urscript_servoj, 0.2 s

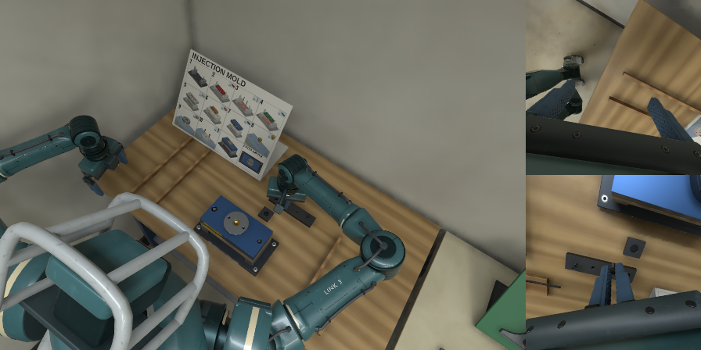R joints 108 48 -113 101 99 -77 -134, 471 -233 110, 1 0 -100, -8 100 0, 9. L joints 94 64 -84 115 95 -98 -48, 406 280 164, 1 0 -100, 99 -16 0, 110. Torso joints 403. Base. Camera -19 -206 1042, 53 5 -85, 21 -97 7
servoj([1.8770, 0.8294, -1.9805, 1.7658, 1.7314, -1.3503, -2.3450]) # right
rq_move(235) # right
servoj([1.6365, 1.1157, -1.4698, 2.0013, 1.6587, -1.7032, -0.8392]) # left
rq_move(0) # left
set_torso([0.403])
set_base([0.000, 0.000, 0.0000])

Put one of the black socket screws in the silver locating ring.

servoj([1.9256, 0.7791, -1.9413, 1.8522, 1.7800, -1.3907, -2.3633]) # right
rq_move(255) # right
set_base([0.000, 0.000, -0.0003])
